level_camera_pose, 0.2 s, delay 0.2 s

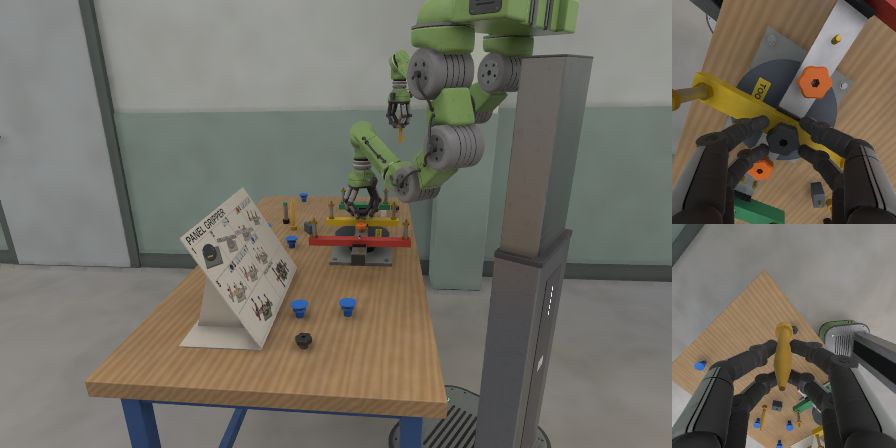R 263 203 1841, 0 100 0, 71 0 -71, 11, tips 19 -13 147, 18 13 147, -18 6 144, -18 -6 144. L 79 431 1339, 0 100 0, -93 0 -37, 33, tips 18 24 146, 18 -24 146, -18 -25 146, -18 25 146. Base. Camera 572, -1 33 94, 100 2 0
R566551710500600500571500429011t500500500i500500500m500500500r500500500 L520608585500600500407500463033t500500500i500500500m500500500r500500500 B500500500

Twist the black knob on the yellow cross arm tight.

R566551710500600500571500429000t500509496i501484493m500494498r500506497 L519608585501600500478500403032t500501500m500499500
